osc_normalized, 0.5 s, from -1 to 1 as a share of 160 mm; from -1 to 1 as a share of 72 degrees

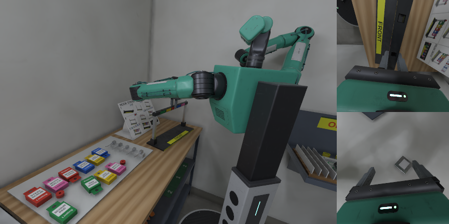R 363 -285 551, 25 -78 -58, 25 63 -74, 110. L 568 218 247, 0 -1 -100, 75 66 -1, 24. Base. Camera -608 605 608, 91 -27 -31, -25 -96 9

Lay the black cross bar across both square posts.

[-0.002, 0.000, 0.001, 0.000, 0.000, 0.000, -1.00, -0.003, 0.002, -0.005, -0.001, 0.000, -0.007, 0.28, 0.000, 0.000, 0.000]
